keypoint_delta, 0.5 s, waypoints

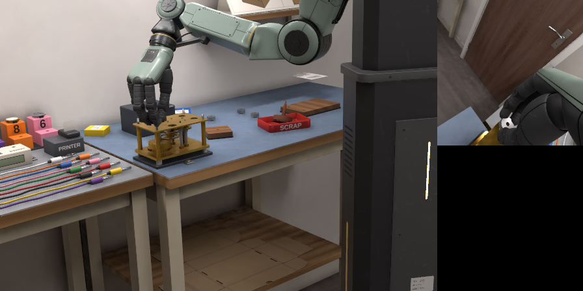R -163 384 1537, 0 100 0, -52 0 -85, 14, tips 20 38 148, 31 71 150, 9 72 150, -14 52 68. Base. Camera 510, -1 29 96, 100 4 0

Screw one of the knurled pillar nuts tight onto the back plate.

R499502502494501487508501511t503519494i498491497m499490496r500500500 B500500500
